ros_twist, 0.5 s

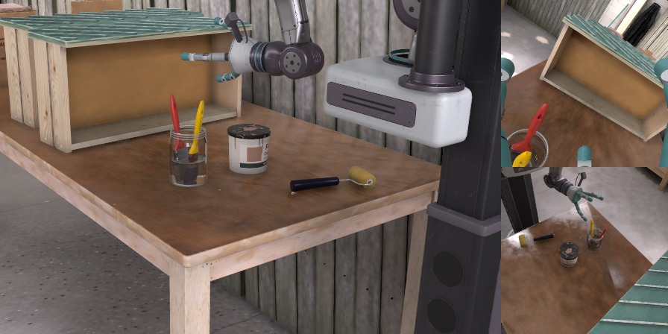R 519 118 289, 97 25 -6, 25 -97 1, 119, tips 0 -68 124, 59 34 123, -59 34 123. Camera -637 923 524, 74 -59 -32, -62 -79 3

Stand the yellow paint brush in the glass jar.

finished: true
